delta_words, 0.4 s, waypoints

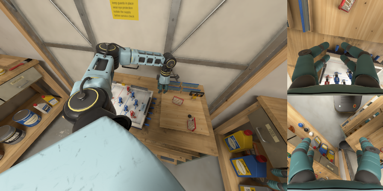R 365 312 -58, 0 100 0, -60 0 80, 112, tips 19 -66 131, 19 66 131, -19 66 131, -19 -66 131. L 126 495 468, -3 100 -3, -1 -3 -100, 27, tips 19 21 131, 19 -22 131, -19 -22 131, -19 22 131. Base. Head 53 50. Camera 602, 0 77 64, 100 0 0

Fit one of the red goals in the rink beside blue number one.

R right 1 near 1 tipaway 0 L right 143 down 25 away 10 tipnear 1 cw 28 tipright 2 close 1t500500500i500500500m500500500r500499500 B500500500 E499500
